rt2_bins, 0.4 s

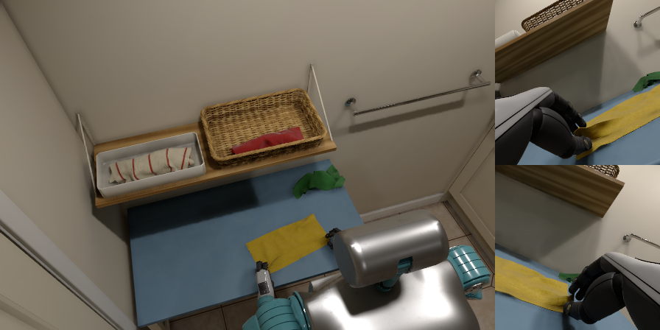R 406 -103 27, 65 33 -68, 74 -10 66, 14, tips 15 33 125, 21 61 125, 4 61 126. L 362 173 27, 68 -27 -68, -73 -16 -66, 15, tips 15 -32 125, 21 -62 126, 4 -62 126. Base. Camera -164 346 1386, 60 -14 -79, -27 -96 -3

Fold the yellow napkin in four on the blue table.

0 128 126 128 128 128 128 218 128 128 128 128 128 128 128 128 128 127 130 128 128 128 128 216 128 128 128 128 128 128 128 128 128 128 128 128
